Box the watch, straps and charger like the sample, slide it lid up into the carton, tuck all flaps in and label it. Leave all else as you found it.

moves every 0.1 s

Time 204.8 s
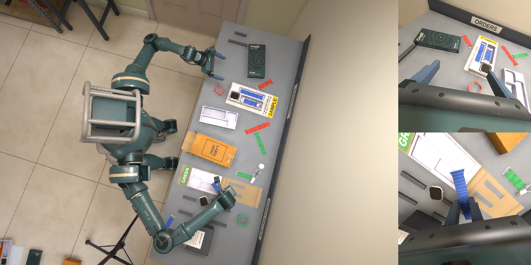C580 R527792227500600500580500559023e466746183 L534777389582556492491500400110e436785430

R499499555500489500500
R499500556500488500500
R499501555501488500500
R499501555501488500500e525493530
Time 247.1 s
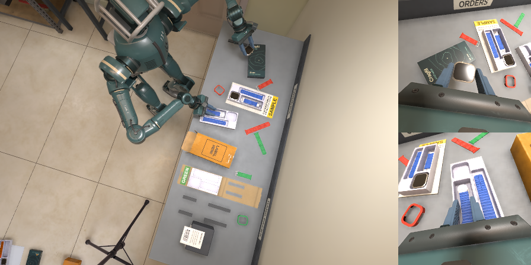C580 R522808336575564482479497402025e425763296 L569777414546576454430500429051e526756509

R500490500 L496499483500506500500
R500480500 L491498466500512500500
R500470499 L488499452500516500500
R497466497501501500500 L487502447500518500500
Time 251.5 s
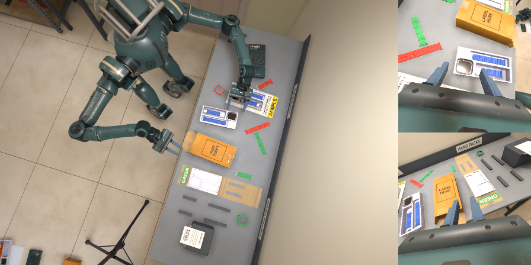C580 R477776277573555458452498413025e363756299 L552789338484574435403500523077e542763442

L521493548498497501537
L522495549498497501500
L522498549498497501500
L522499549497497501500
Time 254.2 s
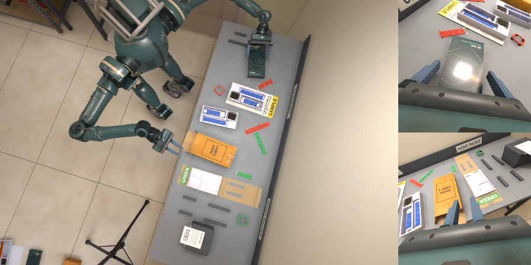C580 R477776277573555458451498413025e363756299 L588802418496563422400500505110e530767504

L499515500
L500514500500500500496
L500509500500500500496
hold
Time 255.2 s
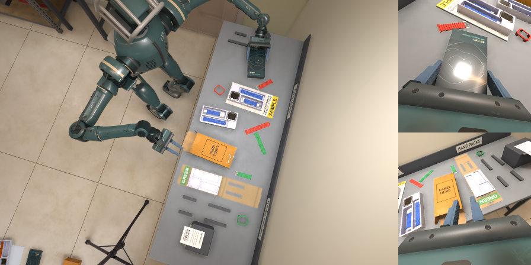C580 R477776277573555458451498413025e363756299 L588808418496563422400500505100e530768504

L501475499
L501466494500498499500
L501463487500496500500
L500467474500493500500
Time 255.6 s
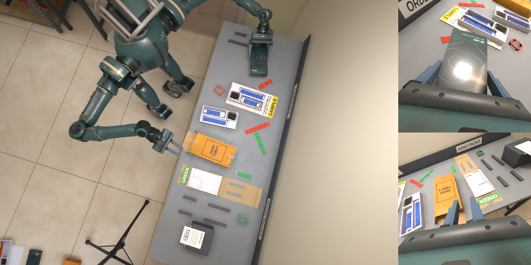C580 R477776277573555458451498413025e363756299 L588795415498563422400500502099e530766503

L501473461500489500500
L501478453500487500500
L501481451500486499500
L500484451500486499500
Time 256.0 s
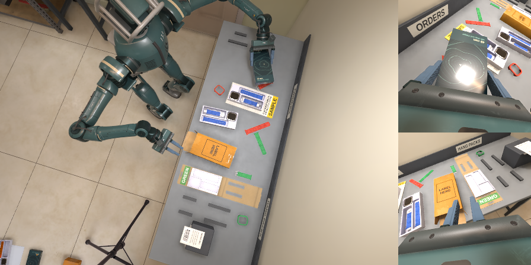C580 R477776277573555458451498413025e363756299 L588785397511563423401500485099e535765495

L500485450500485500500
L501487451500485500500
L501489450499485500500
L501491450499485500500
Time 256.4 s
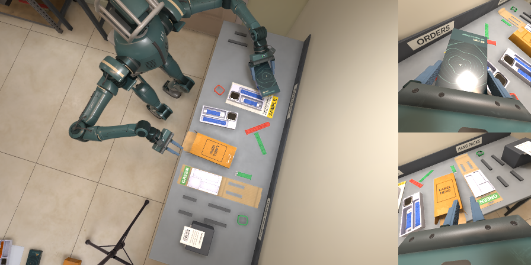C580 R477776277573555458451498413025e363756299 L588780376527563427406499465099e541763480

L501493450500485500500e510489454
L501495450500485499500
L500497453500486499500
L500501460500488500500
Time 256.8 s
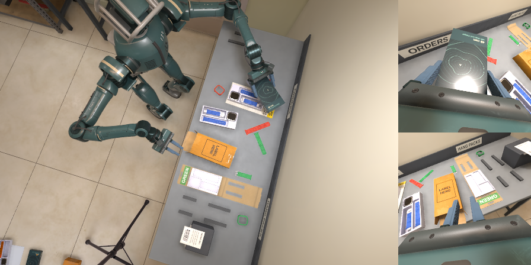C580 R477776277573555458451498413025e363756299 L588777355541563435416499446099e544759460

L500502470499490500500
L500503484
hold
L501500500500500500500
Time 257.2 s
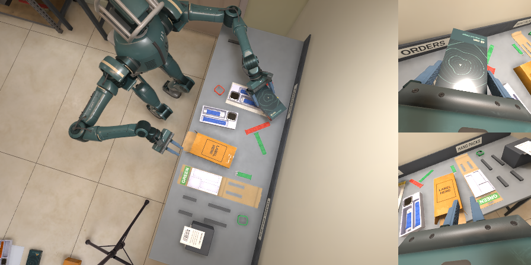C580 R477776277573555458451498413025e363756299 L588778347547563438421499439099e544758451

L500500500
hold
B500499501
B499497502
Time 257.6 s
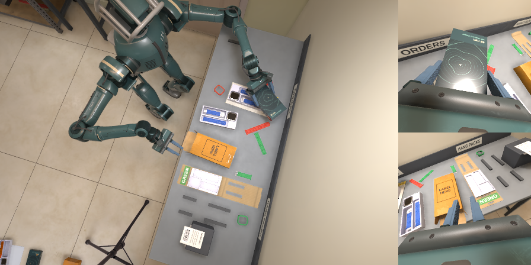C580 R477776277573555458452498413025e363756299 L588778347547563438421499439099e543758451

B499494504
B498492506
B498489508
B497487509
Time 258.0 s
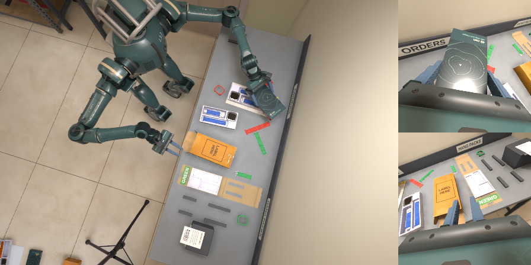C580 R477776276573555460453498412025e362756296 L587778347548563439422499438099e540758451

B497484511
B496482512
B496480514
B495478515
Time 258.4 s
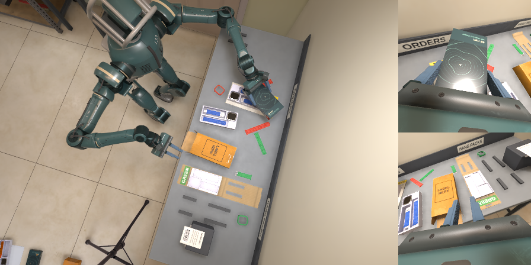C580 R476776273575555462456498410025e361756289 L584778348550563441424499435099e534758450

B495476517
B495474518
B495472519
B494470521
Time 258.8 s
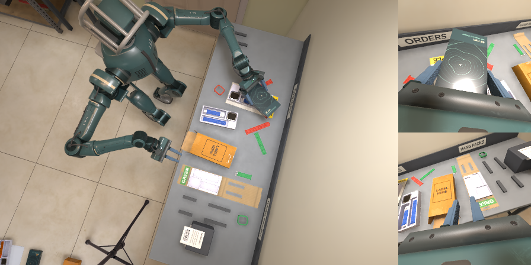C580 R476776269577555466461498408025e360756278 L579778349553563443428499431099e524758448

B493468522
B493466523
B493465524
B493464525
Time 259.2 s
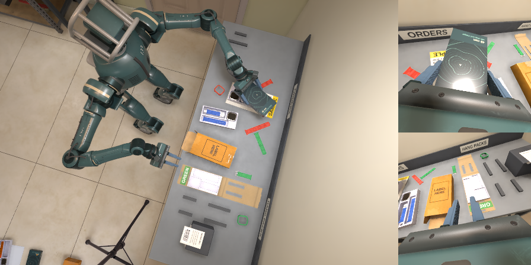C580 R475776263579555471467498406025e359756265 L573778350557563447432499426099e511758446

B493463526
B493462526
B493461527
B492460527
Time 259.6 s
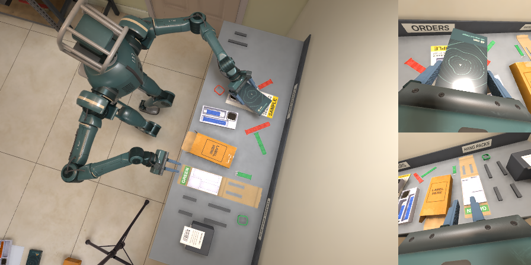C580 R475776257581555477474498403025e359756249 L566778351561563452438499421099e497758441

B492459528
B492459528
B492458529
B492459529
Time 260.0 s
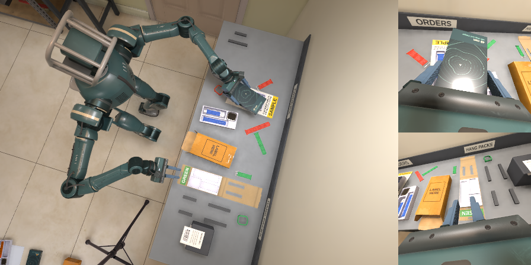C580 R476776249582555484483498402025e361756233 L559778351565563457445499416099e482758436

B492458529
B492458529
B492458529
B492459528
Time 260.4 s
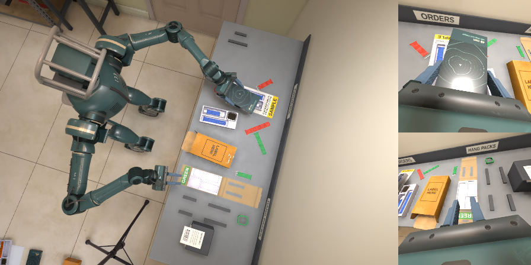C580 R477776242583555491491498400025e364756216 L551778351568563463453499412099e467758428

B492460527
B493460528
B493461527
B493463526
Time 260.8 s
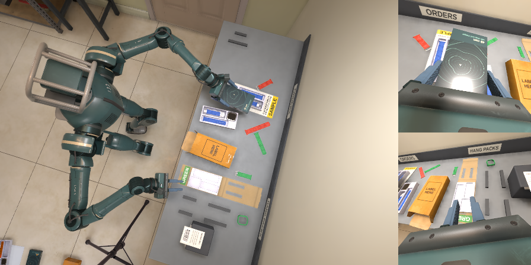C580 R479776236584555498499498400025e368756200 L544778350571563468460499408099e454758420

B493463526
B493464525
B493465524
B493468522
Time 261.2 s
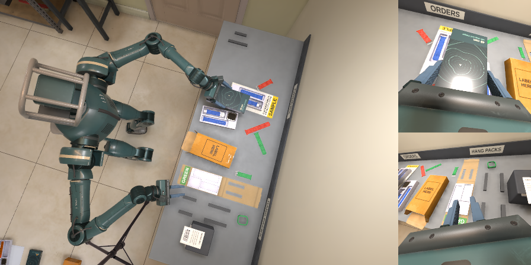C580 R481776230584555504507498400025e373756186 L537778349573563474467499406099e443758412

B494469521
B494471520
B494472519
B495474518
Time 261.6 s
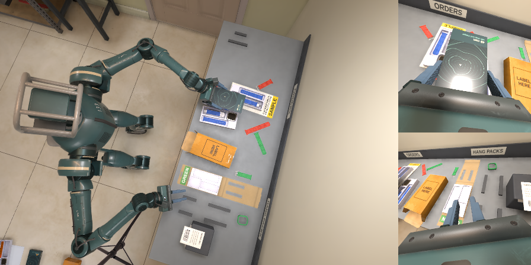C580 R483776225583555509513498401025e378756175 L532778347575563478472499404099e434758405

B496476517
B496479515
B496481513
B496483512
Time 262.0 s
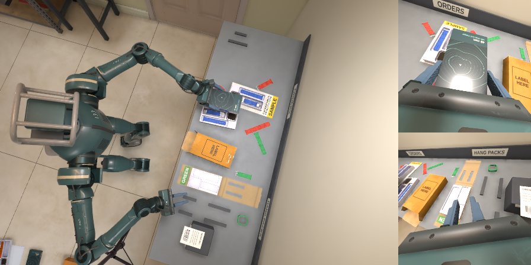C580 R485776222583555513517498402025e382756167 L528778346575563481477499403099e427758399

B497485510
B497487509
B498490507
B498492506
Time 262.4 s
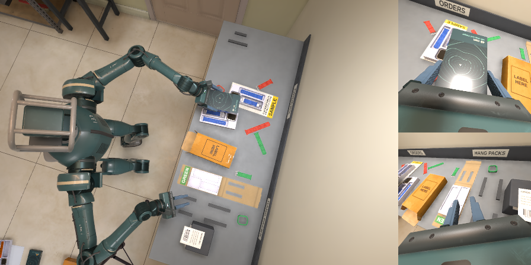C580 R486776220582555516520498402025e385756162 L526778345576563484480499402099e424758395

B499495504
hold
hold
hold
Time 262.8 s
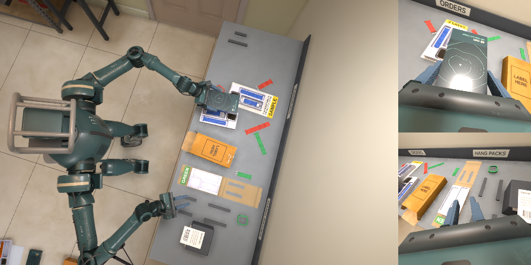C580 R486776220582555516521498402025e386756161 L525778345576563484480499402099e423758395

L502514500
L503529499500501501500
L504535499
L503528499499501501500
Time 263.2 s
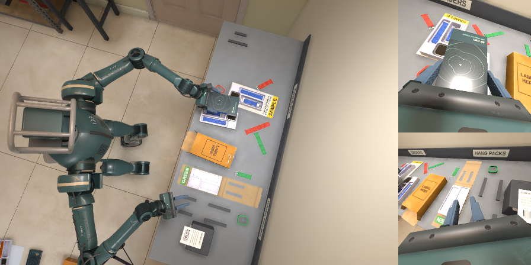C580 R486776220582555516521498402025e386756161 L526788345575564483479499402099e423763394

L501517499
hold
hold
hold
hold
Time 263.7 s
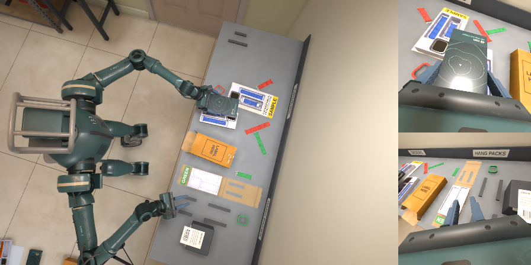C580 R486776220582555516521498402025e386756161 L527792345575564483479498402099e423765394

hold
hold
L504504488497500502500
L507508475494500505500
L508512470492501506500
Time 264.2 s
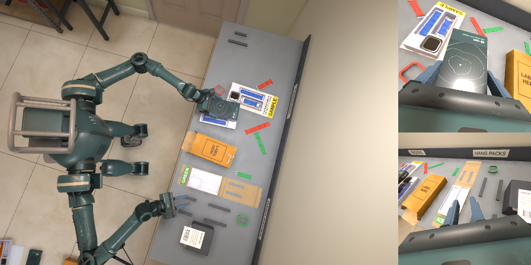C580 R486776220582555516521498402025e386756161 L529794338572566479479491403099e425765390

L506513474493501505500
L503515484496500503500
L500515492498500501500
L497510497
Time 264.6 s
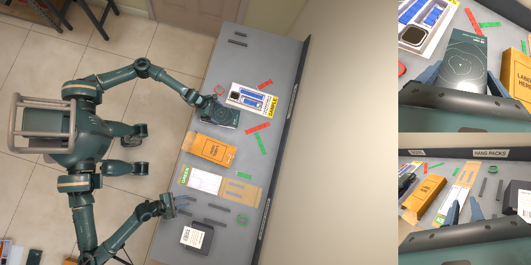C580 R486776220582555516521498402025e386756161 L530800332569568474479485403099e428768384

L494505497
L493501496501500500500
L494502497502500499500
L497502498503500498500
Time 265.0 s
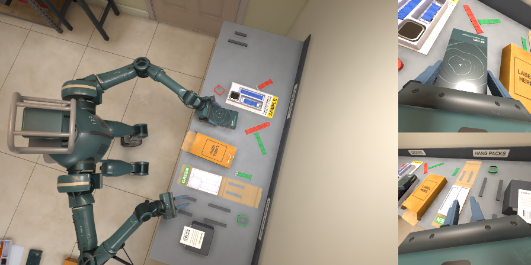C580 R486776220582555516521498402025e386756161 L527801331570567476479487403100e427769386

L498503499503500497500
L499504498504500497500
L499504499504500497500
L499504498504500497500
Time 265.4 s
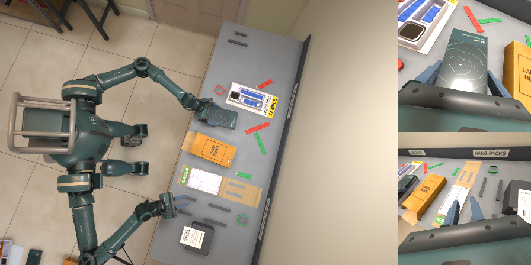C580 R486776220582555516521498402025e386756161 L527803330573566479478493403100e427770386

L499504499504500496500
L500506499503500497500
L500508499502500499500
L500506499
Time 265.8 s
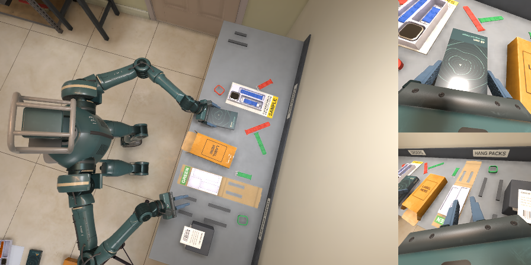C580 R486776220582555516521498402025e386756161 L527805330575564482478498402100e427771386

hold
hold
L500504501
L500508501
L500512500
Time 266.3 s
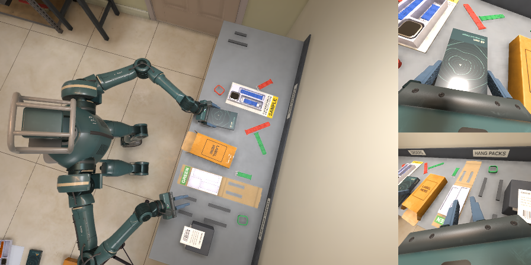C580 R486776220582555516521498402025e386756161 L527807330575564482478498402100e427772386

L500513500e500503499
L499518500
L499523500
L499524500
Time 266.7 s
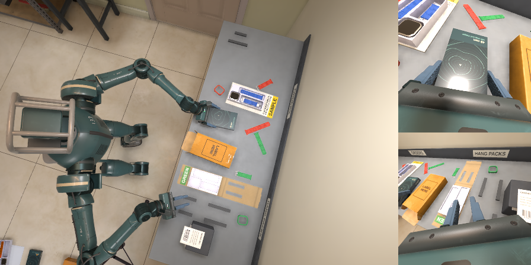C580 R486775220582554516521498402025e386756161 L527808330576563482478498402100e427772385

L499524500501500502505
hold
hold
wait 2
L499513501
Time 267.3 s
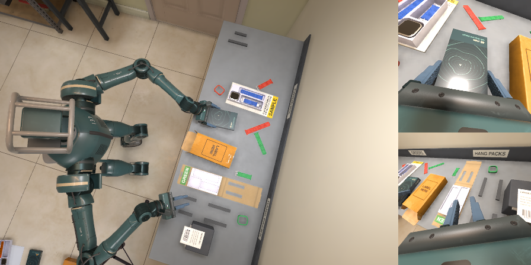C580 R486776220582554516521498402025e386756161 L527808330576562482478498402100e427773386

L499502501
L499491501
L499478500
L500464499500500500500
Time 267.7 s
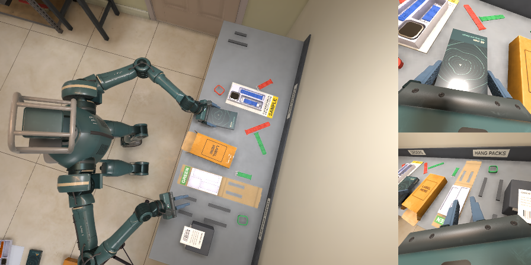C580 R486776220582555516521498402025e386756161 L527806330575564483479498402100e427770386

L498459499
L489459498
L477464494500501500500e495481512
L465472490500502500500e491484517
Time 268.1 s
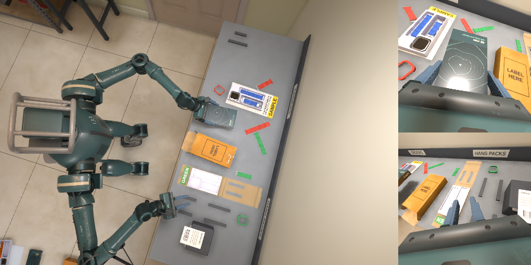C580 R486776220582555516521498402025e386756161 L522788329575564482478498402100e426762389

L457480488500503501500
L452488487500503501500
L451493486500503501500
L450498486500503501500
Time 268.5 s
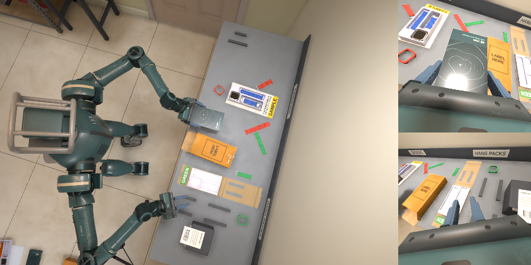C580 R486776220582555516521498402025e386756161 L502782323573565479474498404100e422759396

L450501486500504501500
L450504486500504501500e493499508
L450507485500503501500e494500508
L451511486500503501500e496501504
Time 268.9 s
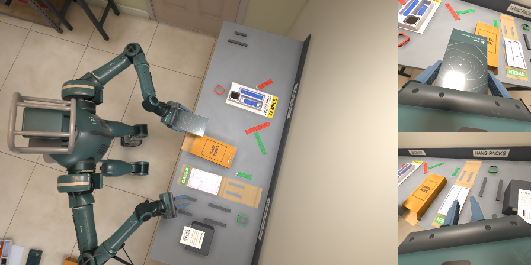C580 R486776220582555516521498402025e386756161 L484782318571566476470498405100e419759400

L452515486500503501500
L453519487500503501500
L457522488500503501500
L465521490
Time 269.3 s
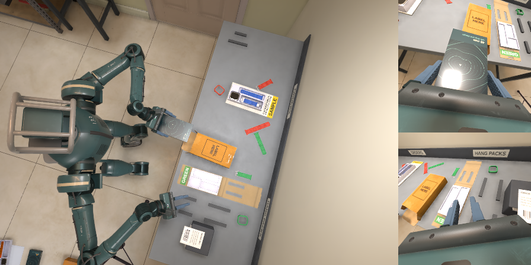C580 R486776220582555516521498402025e386756161 L464789312570567473466498406100e418763400

L474517492500502501500
L486509495
hold
L500500500
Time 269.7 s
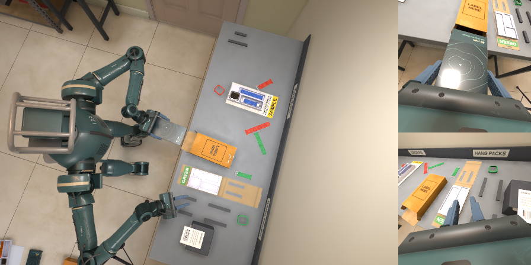C580 R486776220582555516521498402025e386756161 L455795309568568472464498407100e419766399

hold
hold
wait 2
R509499512500497501505 L507510496501500500500e503503497
R518498524500495502500 L514520492501500502500e506506491
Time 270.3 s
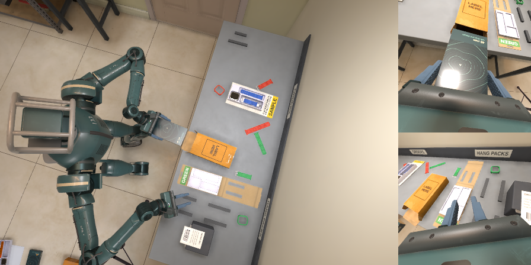C580 R489775223581555518523498403030e388756162 L457798308568568473464499407100e420766398

R526500534499493502500 L519523490501500502500
R529502538499492502500 L520519491501500501500
R531504541500491502500 L520512491
R531507541500491502500 L521505491
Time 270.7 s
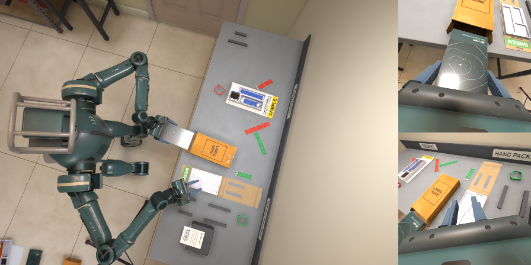C580 R501777239577558527535498406030e405754169 L465805305566570474464499407100e422770394

R530510539499491502500 L522501491499501499500
R529512539499491502500e535496528 L522501491499501498500
R529513539499491502500e533497530 L523502490499500497500
R529513539499491502500 L524503490499499497500
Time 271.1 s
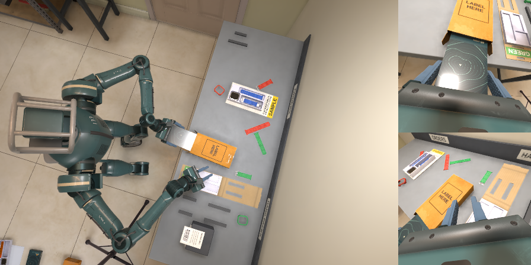C580 R514782255570562535547497412030e420754181 L475806300568568473463499407100e425771390

R529516538499492502500 L525503489499500497500e506501489
R529517538499492502500 L525504490499500496500e505501490
R528520537499492502500 L521505491499500497500
R526522534499492502500 L517506493499500498500
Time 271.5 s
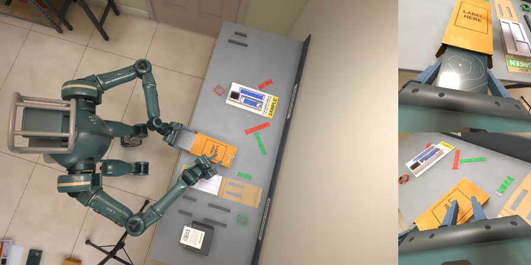C580 R526789271563565542557498418030e433756197 L485807296571564471463499407100e427772385

R521519528500494501500 L510505497
R515515520500495501500
R508509510
hold
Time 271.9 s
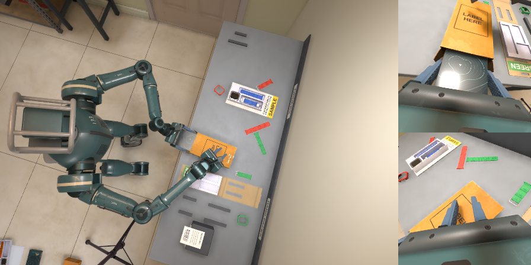C580 R532795278560566546562498422030e439760208 L487808296572563471463498407100e427773384

R501500500
hold
L499503500501500501510
L499503500501500501507
hold
